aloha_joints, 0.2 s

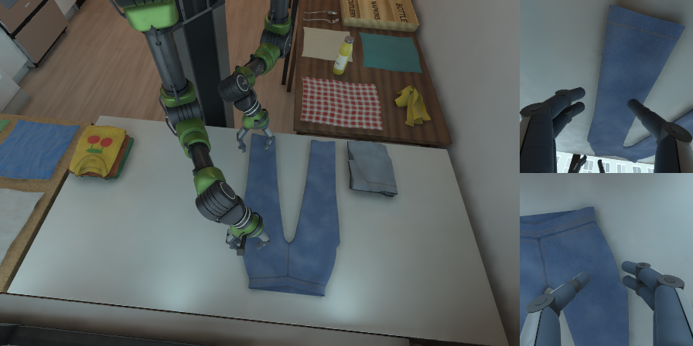R joints 27 -4 109 32 -75 113, 483 -370 64, 14 -15 -98, -81 -58 -3, 44, tips 0 -31 145, 12 30 147, -12 30 146. L joints -74 -9 114 -43 -104 -68, 264 -92 69, 19 -25 -95, 74 67 -3, 60, tips 0 39 146, 12 -38 147, -12 -38 147. Torso joints 647. Base. Camera 609 -499 838, -29 38 -88, 76 65 3
[-1.286, -0.165, 1.992, -0.751, -1.819, -1.189, 0.47, 0.000, 0.039, 0.146, 0.012, -0.038, 0.147, -0.012, -0.038, 0.147, 0.463, -0.077, 1.900, 0.562, -1.315, 1.979, 0.35, 0.000, -0.031, 0.145, 0.012, 0.030, 0.147, -0.012, 0.030, 0.146, 0.647, 0.000, 0.000, 0.000]

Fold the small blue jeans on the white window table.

[-1.311, -0.164, 1.986, -0.775, -1.840, -1.306, 0.47, 0.000, 0.039, 0.146, 0.012, -0.038, 0.147, -0.012, -0.038, 0.147, 0.463, -0.077, 1.900, 0.562, -1.315, 1.979, 0.35, 0.000, -0.032, 0.146, 0.012, 0.029, 0.146, -0.012, 0.030, 0.147, 0.647, 0.000, 0.000, 0.000]
